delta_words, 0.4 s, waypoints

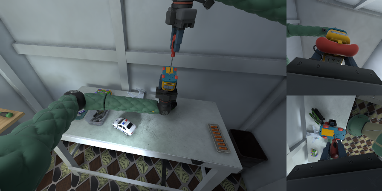R 122 141 467, -1 100 1, 25 1 -97, 22. L 123 293 488, 0 -100 0, -99 0 16, 57. Base. Head 9 39. Camera 690, 0 64 77, 100 0 0

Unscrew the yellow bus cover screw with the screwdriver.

R left 1 near 2 cw 52 tipleft 1 close 22 L right 0 close 10 B500500500
